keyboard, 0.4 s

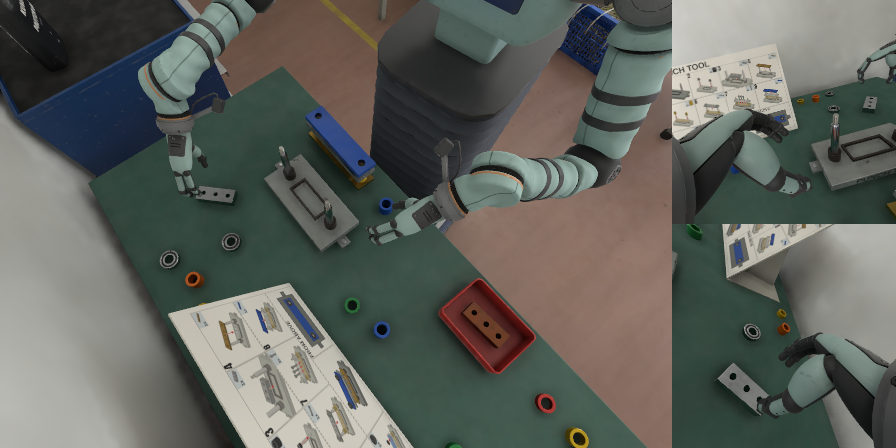R -324 640 360, 0 100 0, -15 0 -99, 56, tips 13 5 105, 20 74 105, 6 74 105. L 63 594 238, -47 82 32, 67 9 74, 60, tips 13 -3 104, 20 -75 105, 5 -75 106. Base. Camera 1560, -4 93 36, 100 5 0

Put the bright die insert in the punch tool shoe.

R> d5 f42 w2 L> a1 f1 s1
